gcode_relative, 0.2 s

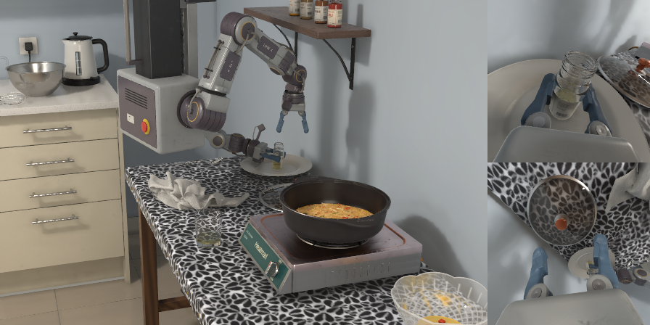R 370 -199 254, 0 1 -100, -81 58 0, 72. L 526 83 56, 54 -82 -17, -83 -55 0, 39. Base. Camera -953 -1938 869, 52 79 -32, 84 -55 0

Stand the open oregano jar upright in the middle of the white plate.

T2 G91 G1 X0.0 Y0.0 Z-0.4 A0.0 B0.0 C0.0 S58.2
